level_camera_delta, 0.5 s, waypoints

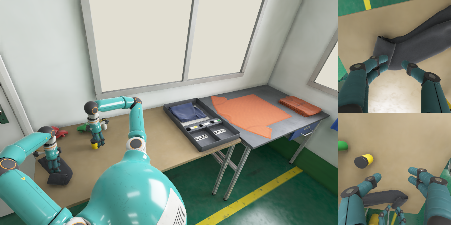R -369 775 805, 0 100 -1, 68 -1 -73, 59, tips 0 -39 145, 12 37 147, -12 38 147. L -551 855 662, 2 100 -7, -29 7 95, 29, tips 0 24 145, 12 -23 147, -12 -23 147. Base. Camera 1727, 5 55 83, 100 -8 0

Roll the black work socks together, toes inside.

R500500500500500500501t500500500i500500500m500500500 L506478461509499502499t500500500i500501500m500501500 B500500500
